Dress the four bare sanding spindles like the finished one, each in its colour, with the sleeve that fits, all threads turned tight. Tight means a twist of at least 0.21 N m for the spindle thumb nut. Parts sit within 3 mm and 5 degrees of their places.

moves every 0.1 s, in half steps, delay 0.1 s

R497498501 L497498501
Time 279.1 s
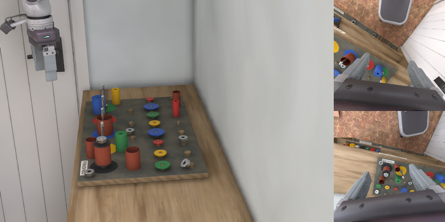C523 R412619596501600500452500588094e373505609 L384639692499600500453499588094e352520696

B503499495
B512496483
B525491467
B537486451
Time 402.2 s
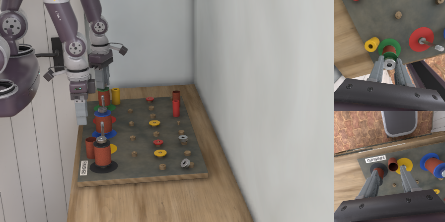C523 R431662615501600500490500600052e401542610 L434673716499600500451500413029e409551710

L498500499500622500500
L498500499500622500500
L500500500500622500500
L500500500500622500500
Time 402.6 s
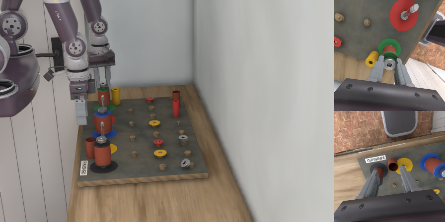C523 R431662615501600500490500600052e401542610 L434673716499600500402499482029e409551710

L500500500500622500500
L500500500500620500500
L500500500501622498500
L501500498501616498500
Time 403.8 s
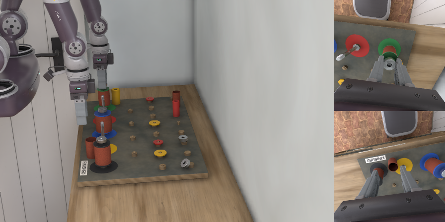C523 R431662615501600500490500600052e401542610 L433673716499600500504500600029e409551710

L501500498500616500500
L502500497501620498500
L502500497501622498500
L500500496501622498500
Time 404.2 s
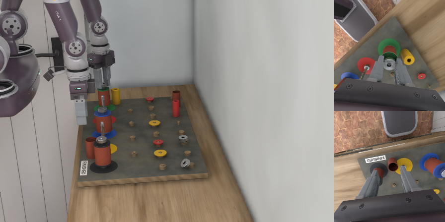C523 R431662615501600500490500600052e401542610 L434673716499600500577501564029e409551710

L500500496500622500500
L499500497500616500500
L499500497500588500500
L499500497501560498500
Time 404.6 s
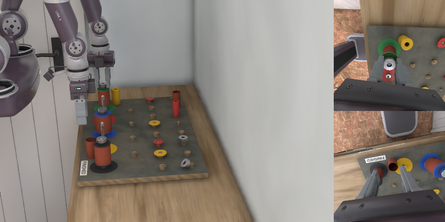C523 R431662615501600500490500600052e401542610 L434673716499600500599501486029e409551710

L499500497501544498500
L499500497500542500500
L499500497500540500500
L499500497500544500500
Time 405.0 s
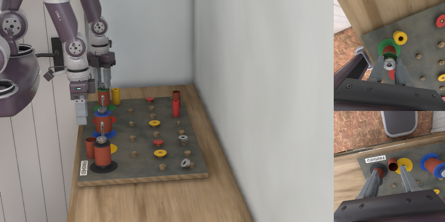C523 R431662615501600500490500600052e401542610 L434674716499600500589501454029e409551710

L498500496500572500500
L498500496500594500500
L498500496500570500500
L498500496500530500500
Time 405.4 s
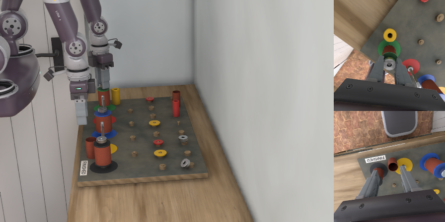C523 R431662615501600500490500600052e401542610 L434674716500600500554500416029e409551710

hold
hold
L499498497500454500510
L499496497500408500500
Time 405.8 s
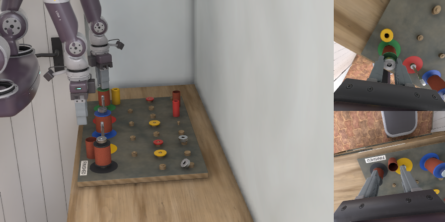C523 R431662615501600500490500600052e401542610 L434674716500600500551500414031e409551710

L498494499500386500500
L497496501500386500500
L497498501498386499500
L498498499498388499500
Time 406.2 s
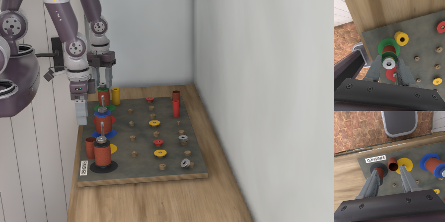C523 R431662615501600500490500600052e401542610 L434673715499600500595501468039e408551710

L498498499500388500500
L498498499500386500500
L498500499500386500500
L498498499500386500500
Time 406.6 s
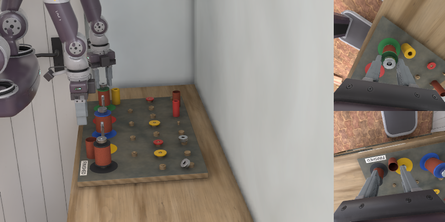C523 R431662615501600500490500600052e401542610 L434673715500600500589500546039e408551710

L498498499498386499500
L497498501498388499500
L497500501500386500500
L498498499500386500500
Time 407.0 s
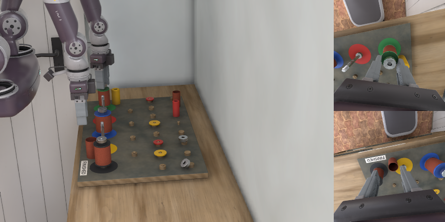C523 R431662615501600500490500600052e401542610 L434673716499600500517500599039e408551710

L498498499500386500500
L498498499498388499500
L498498499498388499500
L498498499500386500500
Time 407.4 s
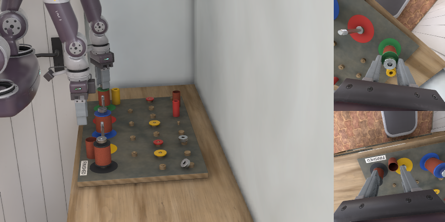C523 R431662615501600500490500600052e401542610 L434673715499600500440500580039e408551710

L497498501500388500500
L498500499500386500500
L498500499500386500500
L498498499501386498500
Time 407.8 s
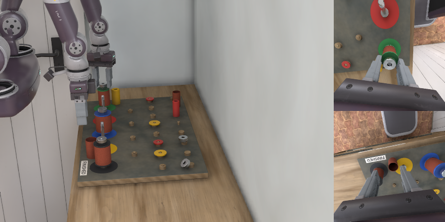C523 R431662615501600500490500600052e401542610 L434673715499600500402499521039e408551710

L497498501501386498500
L498498499498388499500
L498498499498386499500
L498498499500386500500
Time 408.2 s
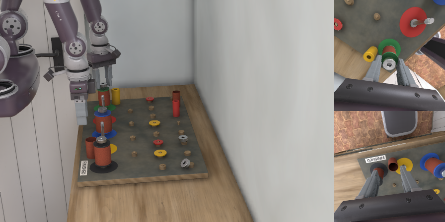C523 R431662615501600500490500600052e401542610 L434673715499600500424499435039e408551710

L498498499500386500500
L498498499501402498481
L497498501501482498500
L497500501500566500500
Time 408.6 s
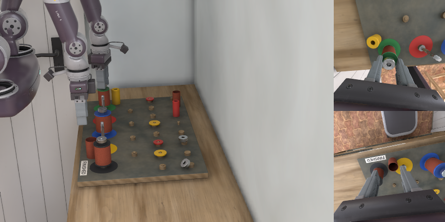C523 R431662615501600500490500600052e401542610 L434673716500600500485500401029e408551710

L497500498500614500500
L496500500500624500500
L497500501502624501500
L497500501502622501500
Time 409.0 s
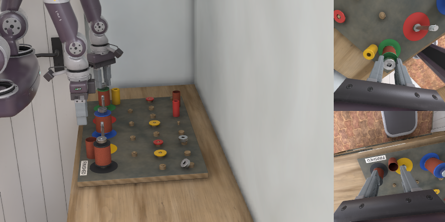C523 R431662615501600500490500600052e401542610 L434673715500600500420500440029e408551710

L497500501502624501500
L499500502500624500500
L499500502500620500500
L499500502502622501500
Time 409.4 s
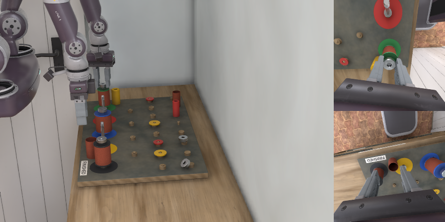C523 R431662615501600500490500600052e401542610 L433673715500600500403500524029e408551710

L502500501502622501500
L502500501500622500500
L502500501500622500500
L502500501501624498500
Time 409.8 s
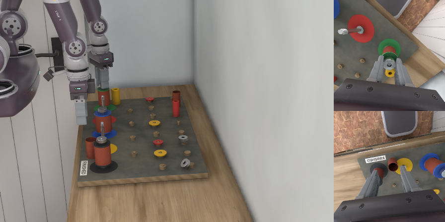C523 R431662615501600500490500600052e401542610 L433673715499600499456500590029e408551710

L503500499501624498500
L503500499501622498500
L503500499501622498500
L502500497503622499500
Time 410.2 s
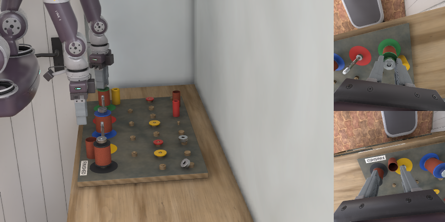C523 R431662616501600500490500600052e401542611 L433673716499600499541501591029e408551710

L502500497503624499500
L502500497500624500500
L502498497500620500500
L500498496500622500500
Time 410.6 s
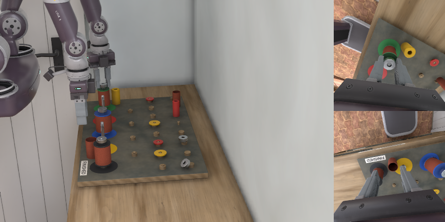C523 R431662616501600500490500600052e401542611 L433673716499600500597501526029e408551710

L500500496500622500500
L500500496500622500500
L499500495500620500500
L498500496500612500500
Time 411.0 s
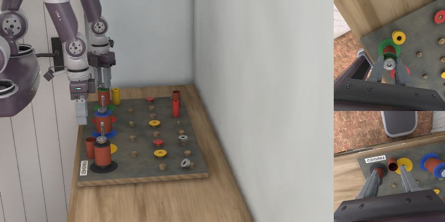C523 R431662615501600500490500600052e401541610 L434673716500600500581501442029e409551710

L498500496500572500500
L498498496500528500500
hold
hold
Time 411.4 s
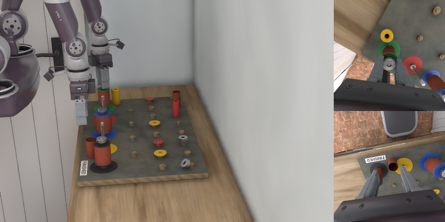C523 R431662615501600500490500600052e401542610 L434673716500600500549500413029e409551710

L498498496500454500510
L498498496500408500500
L498498496500386500500
L498500499500386500500
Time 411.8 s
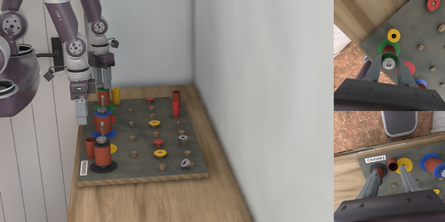C523 R431662615501600500490500600052e401542610 L434673715500600500580500440039e409551710

L497500501498386499500
L497498501498388499500
L498498499500388500500
L498498499500386500500
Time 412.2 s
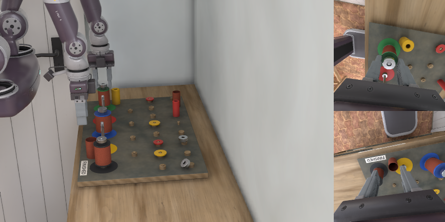C523 R431662615501600500490500600052e401542610 L434673716500600500598500518039e408551710

L498498499500388500500
L498498499498388499500
L498498499498388499500
L497498501500388500500
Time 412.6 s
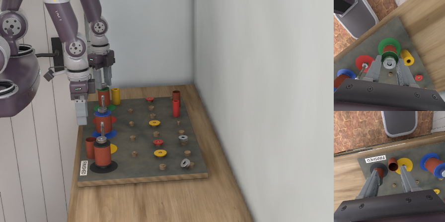C523 R431662615501600500490500600052e401542610 L434673715500600500555500584039e408551710

L497498501500386500500
L498500499500388500500
L498500499498388499500
L498498499498386499500
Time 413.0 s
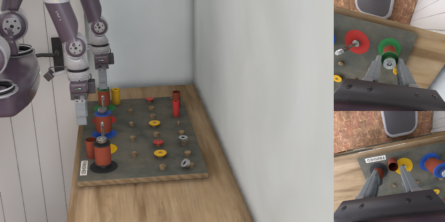C523 R431662615501600500490500600052e401542610 L434674715499600500477500597039e408551710

L498498499500386500500
L498498499500386500500
L498498499500386500500
L497498501498388499500
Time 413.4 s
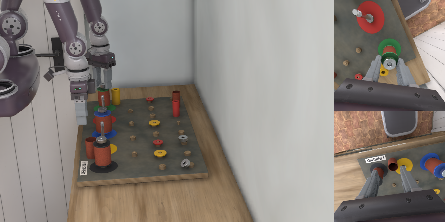C523 R431662615501600500490500600052e401542610 L434673715499600500413499549039e409551710

L497498501498388499500
L498498499500388500500
L498498499500386500500
L498500499501386498500
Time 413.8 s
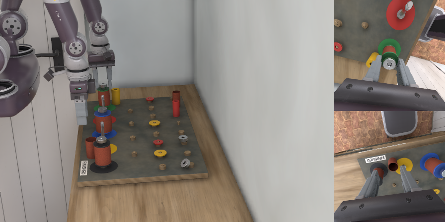C523 R431662615501600500490500600052e401542610 L434673715499600500405499470039e408551710

L498500499501388498500
L498498499500386500500
L498498499500386500500
L497498501500402500481
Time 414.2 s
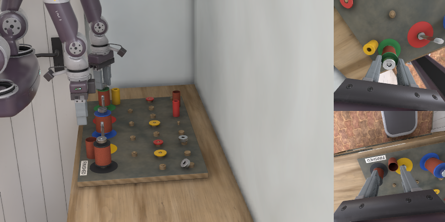C523 R431662615501600500490500600052e401542610 L434673715499600500457500410039e408551710

L498498499500482500500
L498498499500566500500
L498498499500612500500
L498498499500624500500
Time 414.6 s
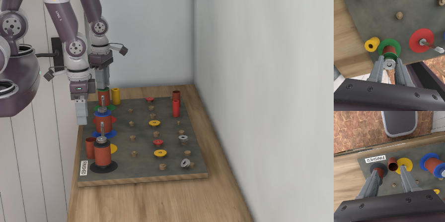C523 R431662615501600500490500600052e401542610 L434673716499600500464500407029e408551710

L498498499500624500500
L498498499500622500500
L498498499500620500500
L500498500500624500500
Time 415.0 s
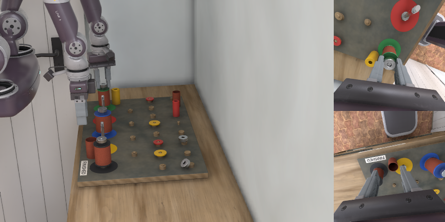C523 R431662615501600500490500600052e401542610 L434674715499600500402499480029e409551710

L500498500500622500500
L500498500500622500500
L500498500500622500500
L500498500501622498500
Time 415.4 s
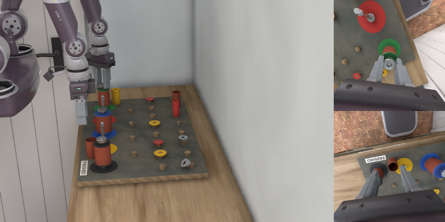C523 R431662615501600500490500600052e401542610 L433674715499600500422500563029e409551710

L500498500501622498500
L501498498503622499500
L501498498502622501500
L501498498500622500500
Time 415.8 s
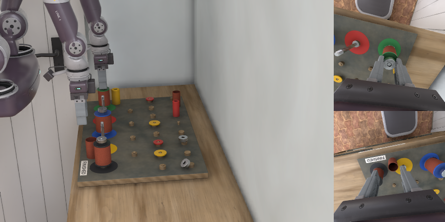C523 R431662615501600500490500600052e401542610 L433674716500600500499500600028e408551710

L501498498500622500500
L501498498501624498500
L501498498501622498500
L501498498500622500500
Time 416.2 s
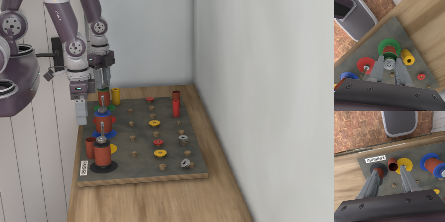C523 R431662615501600500490500600052e401542610 L433674716499600500577501564028e409551710

L501498498502620501500
L499498497501624498500
L499498497501624498500
L499498497500622500500
